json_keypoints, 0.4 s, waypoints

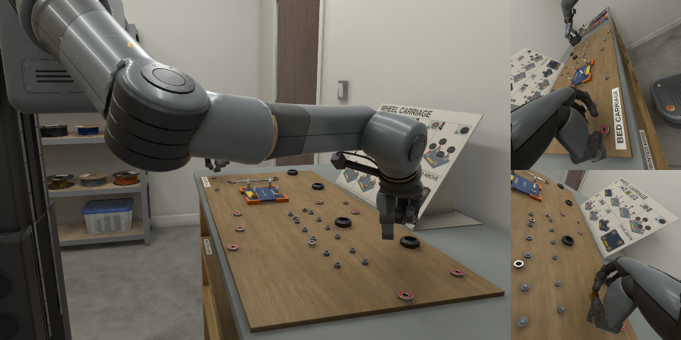R 613 -241 961, 0 0 -100, 68 74 0, 2, tips 17 32 107, 25 57 109, 6 44 65, -13 41 58. L 349 436 935, 0 0 -100, -47 88 0, 15, tips 17 -25 107, 26 -67 109, 6 -44 74, -13 -41 66. Base. Camera 243 -835 1243, 19 95 -23, 98 -19 0
{"right": {"points": [612.7, -240.6, 1081.3, 605.6, -248.9, 961.2, 620.8, -232.5, 961.3], "thumb": [17.5, 31.6, 106.7], "index": [24.9, 57.3, 108.9], "middle": [5.6, 43.7, 65.5], "ring": [-13.4, 41.2, 57.8]}, "left": {"points": [348.8, 436.1, 1055.0, 341.1, 451.3, 934.9, 357.3, 420.7, 935.0], "thumb": [16.9, -24.6, 107.2], "index": [25.8, -67.3, 108.5], "middle": [5.6, -44.2, 74.3], "ring": [-13.2, -40.7, 66.3]}, "base": [0.0, 0.0, 0.000]}

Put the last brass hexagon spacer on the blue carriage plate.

{"right": {"points": [584.3, -160.6, 1112.4, 577.7, -167.5, 992.3, 591.4, -152.4, 992.4], "thumb": [18.5, 37.1, 104.7], "index": [24.9, 51.7, 106.0], "middle": [5.6, 44.7, 63.5], "ring": [-13.3, 41.4, 57.1]}, "left": {"points": [348.3, 436.8, 1055.2, 340.7, 452.0, 935.2, 356.9, 421.3, 935.2], "thumb": [17.0, -24.4, 107.2], "index": [25.5, -67.5, 108.5], "middle": [5.6, -44.3, 73.9], "ring": [-13.3, -40.6, 66.4]}, "base": [0.2, 0.0, 0.000]}
